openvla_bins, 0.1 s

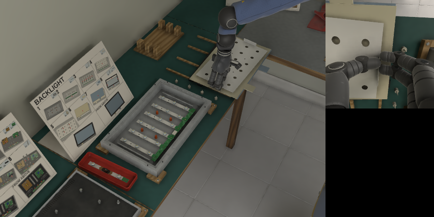R 259 -111 1829, -1 69 72, -56 59 -58, 0, tips 0 -9 158, 15 9 160, -15 8 160. Base. Camera 1304, 0 -68 -74

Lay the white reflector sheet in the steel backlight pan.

127 123 121 128 128 128 0 128 128 128 128 128 128 128 128 128 128 128 128
